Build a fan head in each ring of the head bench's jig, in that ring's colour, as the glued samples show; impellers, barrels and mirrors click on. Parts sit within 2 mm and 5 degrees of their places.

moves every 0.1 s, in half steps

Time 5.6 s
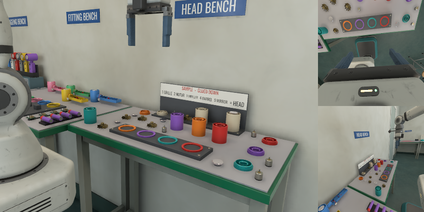C514 R493502422500600500580500440110e416428372

R500500500500500500460
R507508497500500500460
R519520493500500500460
R535536489500500500460
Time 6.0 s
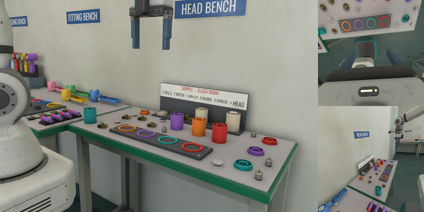C514 R496505421501600500580500440090e417428373

R552552485500500500466
R564562481
R569570477
R572572477
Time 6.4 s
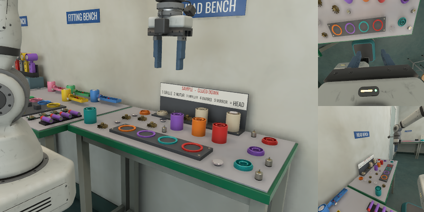C514 R509519417500600500580500440060e428428379

R572572477
R573572478
R573574478
R573574478
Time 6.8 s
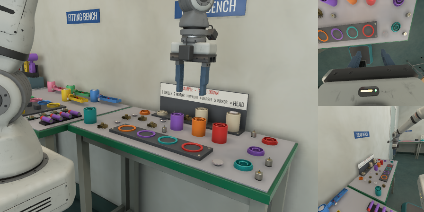C514 R525534412500600500580500440060e445432384

R570572478500500500500
R570572478
R570572478
R572574477
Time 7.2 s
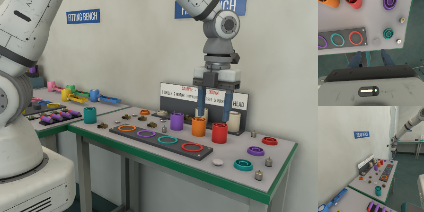C514 R540550407499600500580501440060e463439386

R572574477
R570574478
R569574480
R556566483
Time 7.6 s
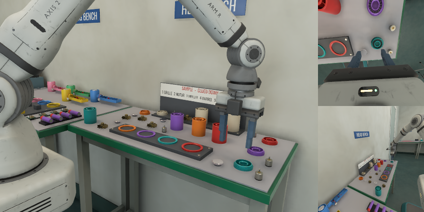C514 R553564403500600500580501440060e480450387

R539550487
R520528494
R507514497
R500506500
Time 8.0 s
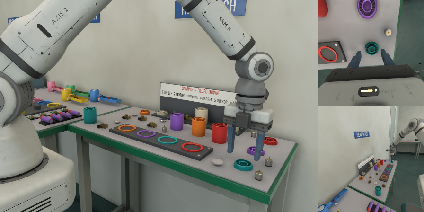C514 R558571401500600500580500440060e487455387

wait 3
R500500500
hold
hold
R500502500
R503510499
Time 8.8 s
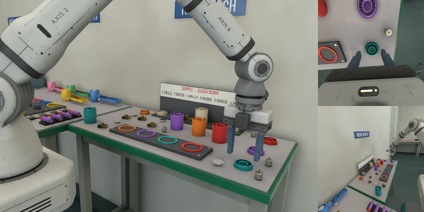C514 R558572401500600500580500440060e487456387

R504520498
R504524498
R501520498
R500514500
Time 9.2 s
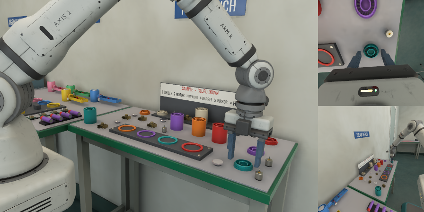C514 R559576401500600500580500440060e489458387

R500510500500500500460
R502506501500500500460
R502502501500500500460
R502500501500500500460
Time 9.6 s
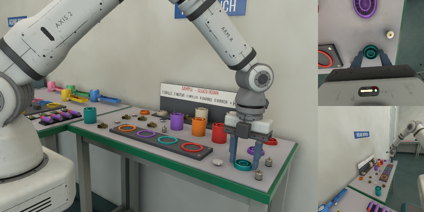C514 R559578401500600500580500440046e490459387

R500498500500500500460
R500500500500500500490
R500498500500500500490
R496486502500500500490
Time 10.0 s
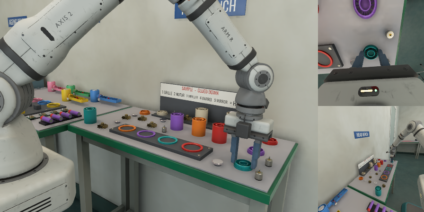C514 R559577401500600500580500440042e490459387

R490474508
R467466522
R444468540
R423474555
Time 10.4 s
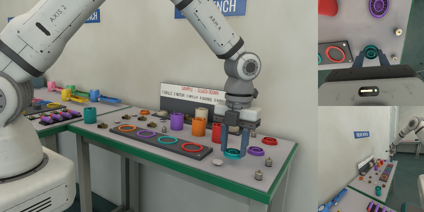C514 R551571407500600500580500440042e484453389

R414480562
R410486564
R409488566
R409488566
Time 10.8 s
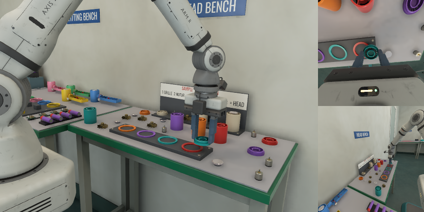C514 R532568421500600500580500440042e472445395

R410488564
R408490563
R414494562
R434502548
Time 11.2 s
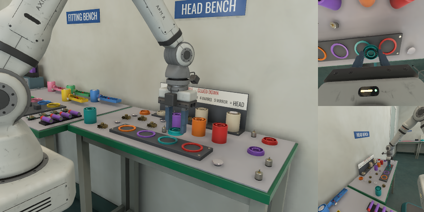C514 R515567433500600500580500440042e461441399

R456508532
R479510515
R492508505500500500500
hold
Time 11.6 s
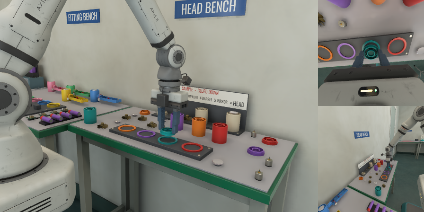C514 R509568437500600500580500440042e459440402

R500502500
hold
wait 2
R500512500
R500524500
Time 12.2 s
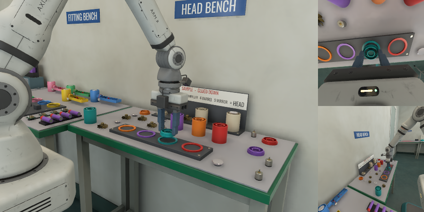C514 R509569437500600500580500440042e459441402

R500526500
R501520498
R501514498
R500510500
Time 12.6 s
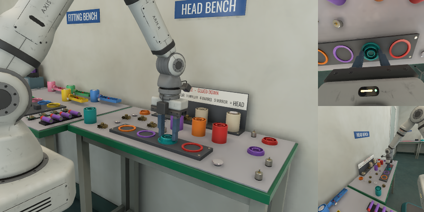C514 R510574437500600500580500440042e462443404

R500506500
R500506500500500500516
hold
hold
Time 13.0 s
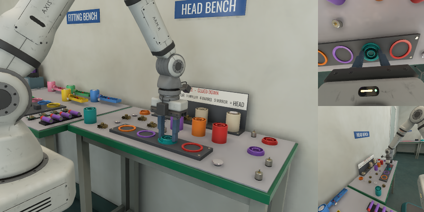C514 R510575437500600500580500440047e463443404

hold
hold
hold
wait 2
R502480501
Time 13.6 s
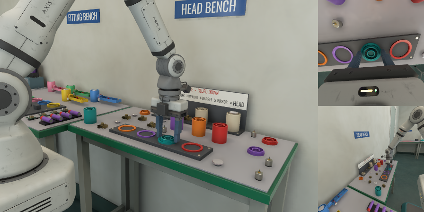C514 R510575437500600500580500440058e463443404

R506462502
R527448503
R552444504
R580452508
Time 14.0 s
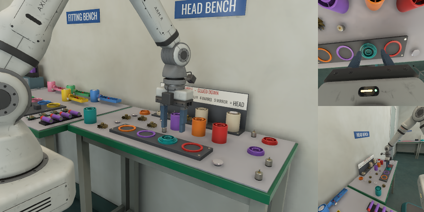C514 R515565438500600500580500440058e460441401

R596468509
R605482510501500498500
R607490511
R607496511
